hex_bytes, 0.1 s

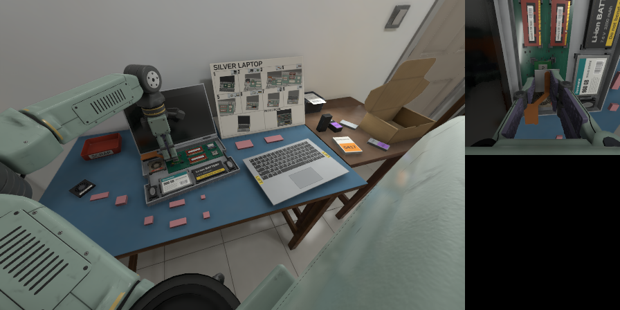R -232 403 444, 3 100 -8, 43 -9 -90, 26. Base. Head -38 44. Camera 462, 0 69 72, 100 0 0

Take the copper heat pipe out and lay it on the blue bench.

71987C7D48CF7EE837D55800800800800800
